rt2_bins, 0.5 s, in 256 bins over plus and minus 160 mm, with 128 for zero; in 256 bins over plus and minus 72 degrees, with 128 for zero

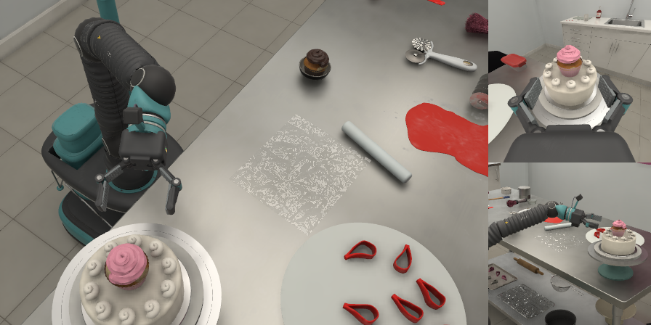R 526 -357 1142, 51 -84 -18, -85 -52 0, 96. Camera 855 -585 1800, -30 50 -81, 83 55 4

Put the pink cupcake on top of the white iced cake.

0 118 145 130 128 128 128 0
